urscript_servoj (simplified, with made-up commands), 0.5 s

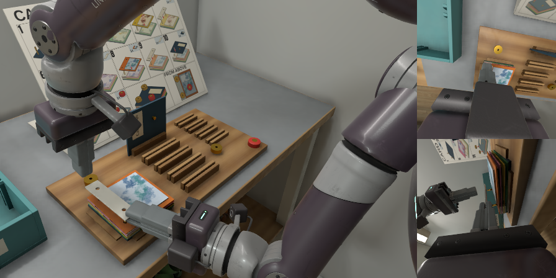R joints -61 58 54 40 60 -73 -112, 490 201 61, 100 9 -4, -4 2 -100, 2. L joints 1 45 18 64 2 45 -14, 600 197 99, 15 -2 -99, -20 -98 -1, 0. Torso joints 680. Base. Camera 252 455 450, 37 -72 -59, -87 -50 7
right: servoj([-1.0623, 1.0119, 0.9478, 0.7051, 1.0448, -1.2763, -1.9552])
right: rq_move(249)
left: servoj([0.0231, 0.7831, 0.3187, 1.1150, 0.0345, 0.7780, -0.2442])
left: rq_move(255)
set_torso([0.680])
set_base([0.000, 0.000, 0.0000])

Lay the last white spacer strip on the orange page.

right: servoj([-1.0626, 1.0451, 0.9326, 0.6886, 1.0463, -1.2728, -1.9572])
right: rq_move(254)
